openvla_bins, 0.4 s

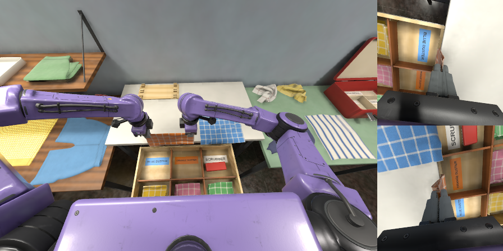R 8 40 615, 0 53 85, 4 85 -53, 7. L -200 46 610, 0 53 85, -4 -85 53, 3. Base. Camera 749, 0 -53 -85

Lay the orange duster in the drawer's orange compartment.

126 99 151 128 128 128 11 126 99 150 128 128 128 7 128 128 128
